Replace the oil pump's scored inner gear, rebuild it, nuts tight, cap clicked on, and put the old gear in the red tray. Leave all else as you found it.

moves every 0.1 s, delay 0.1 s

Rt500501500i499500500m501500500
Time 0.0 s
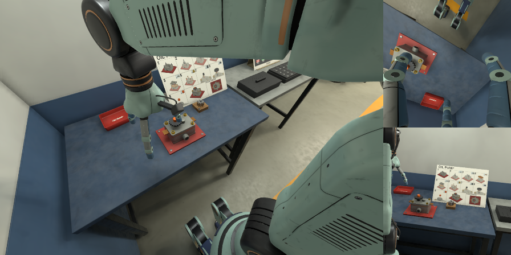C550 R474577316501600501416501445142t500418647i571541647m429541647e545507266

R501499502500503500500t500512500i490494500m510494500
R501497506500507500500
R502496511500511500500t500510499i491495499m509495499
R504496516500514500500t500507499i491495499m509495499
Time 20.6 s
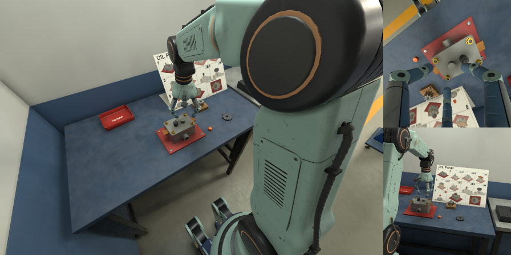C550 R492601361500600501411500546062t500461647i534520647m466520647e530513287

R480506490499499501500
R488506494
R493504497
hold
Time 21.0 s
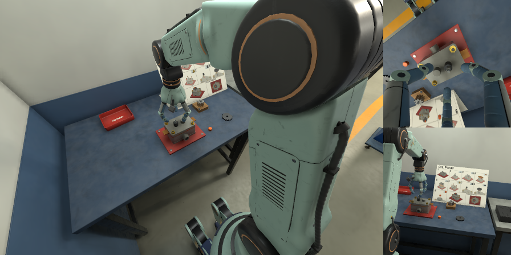C550 R484603357500600500411500545062t500461647i534520647m466520647e528514287

hold
hold
hold
hold
R500503500t500513500i489494500m510494500
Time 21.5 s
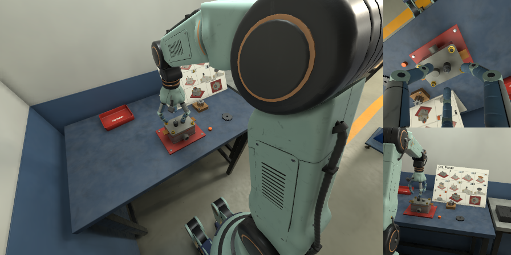C550 R484603356500600500411500545062t500461647i534520647m466520647e527514287

R500507501
R501511500t500506500i490494500m510494500
R501513500t500504500m504497500
R500514500t500504499i497498499m502498499
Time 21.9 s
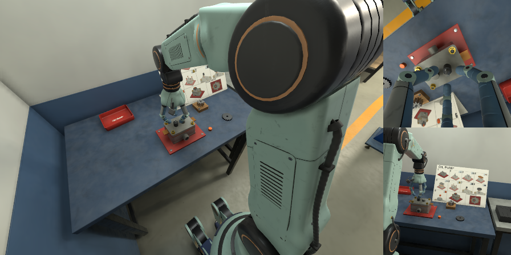C550 R484607357500600500411500545039t500472647i523513647m476514647e527514288

R500513500t500508498i493496497m506496498
R500511500t500501500i500500499m501500500
R500508500i502501501
R500506500t500497501
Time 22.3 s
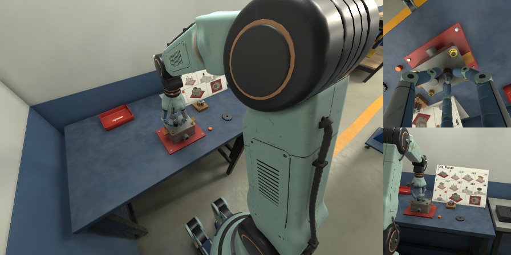C550 R484612357500600500411500545031t500477646i520511645m479512646e526515290

hold
R500501500t500499500
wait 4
Rt500506500i495497500m504498500
hold
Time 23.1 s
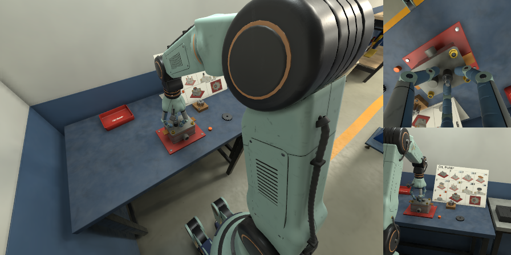C550 R484613357500600500411500545035t500475647i522513647m478513646e526515290

Rt500506500i495497500m504498500
Rt500506500i495497500m504497500
Rt500505500i495497500m504497500
Rt500506500i495497500m504497500
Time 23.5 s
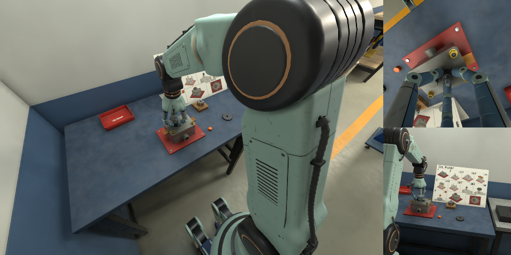C550 R484613357500600500411500545021t500483647i516509647m483510647e526515290

Rt500501499i499500499m504498500
Rm502499500
Rt500505498i493496497m504498498
Rt500509497i488493495m507496496
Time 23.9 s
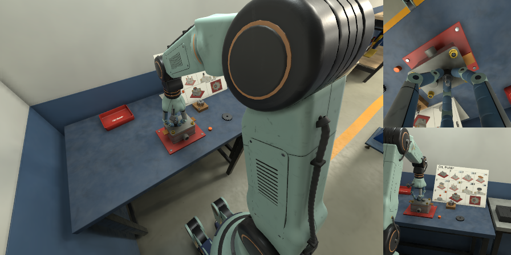C550 R484613357500600500411500545018t500484647i516509647m485508647e526515290

hold
Ri490494495m507495496
R500499500m508495496
R500497500
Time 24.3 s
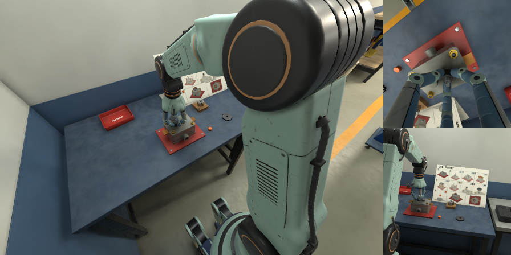C550 R484613357500600500411500545016t500486647i514508647m486508647e526515290

R500493500
R500489500
R500485500
R500481501
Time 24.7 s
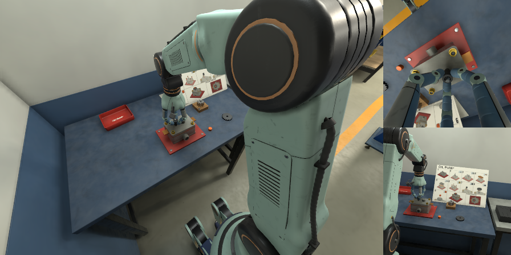C550 R484610357500600500411500545016t500486647i514508647m486508647e526515289

R500479501
R500479500
R495482496500506500500
R486488489500517500500
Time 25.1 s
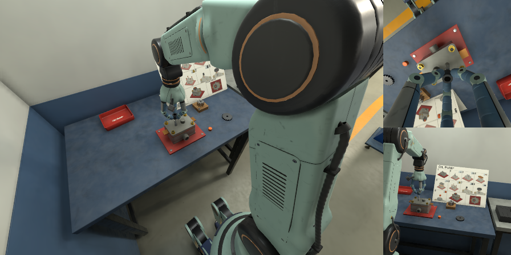C550 R484602357500600500411500545016t500486647i514508647m486508647e528514287

R476497481500528499500
R468505474499535500500
R465514471499539500500t500508496i490492494m510495495
R467522473500540500500t500509496i488492494m511494494
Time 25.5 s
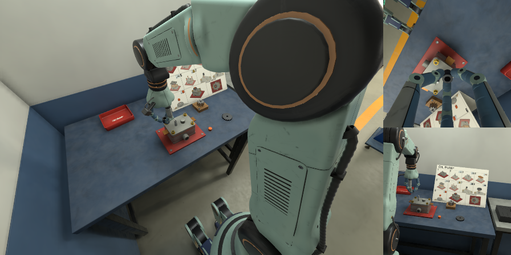C550 R472601347500600500439500579016t500486647i514508647m486508647e527513285

R472531476500540500500t500510496
R477539480499540501500m511494494
R481540484499540501500i488492493
R484539487500540501500
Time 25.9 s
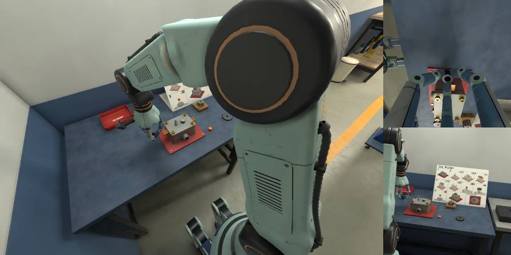C550 R462613339501600500487500599015t500486647i514508647m486508646e521515286

R487534489500535501500
R490528491500527501500
R494522494500517500500
R498515497500507500500
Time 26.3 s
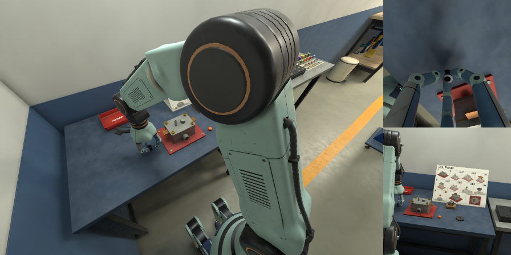C550 R455629334500600500541500591015t500486647i514508647m486508646e514519290

R500509500t500508496i490493495m510495495
R500506500t500507497i491494496m508496496
R500504500
Rm508495496
